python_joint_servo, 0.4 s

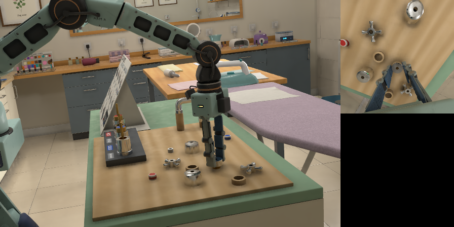R joints 25 57 20 66 -20 59 -135, 644 -159 44, 1 0 -100, 75 66 0, 35. Torso joints 378. Base. Camera 365 -1171 436, 16 96 -24, 98 -19 -10
arm.servo_j([0.440, 0.994, 0.353, 1.158, -0.347, 1.035, -2.358])
arm.gripper.move(0.035)
torso.move(0.378)
base.move(0.000, 0.000, 0.000)

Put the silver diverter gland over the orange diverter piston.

arm.servo_j([0.461, 0.842, 0.384, 1.357, -0.339, 0.999, -2.361])
arm.gripper.move(0.026)
